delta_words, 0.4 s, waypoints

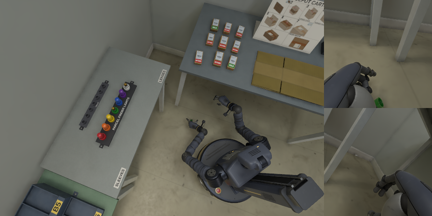R 513 1409 571, -22 93 31, -55 -38 75, 37, tips 15 21 124, 23 73 125, 7 73 125, -9 40 66, -21 39 59. L 331 1704 478, 10 71 70, 99 0 -14, 71, tips 15 12 123, 15 -105 124, 6 -43 75, -10 -41 66, -21 -39 60. Base. Camera 1777, 0 94 34, 100 0 0

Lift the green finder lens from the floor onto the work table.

R right 0 close 1t499500500i500500500m500500500r500500500l501500500 L right 2 tipaway 0 close 2t500498501i500502501m500500500r500500500l500500500 B500500500
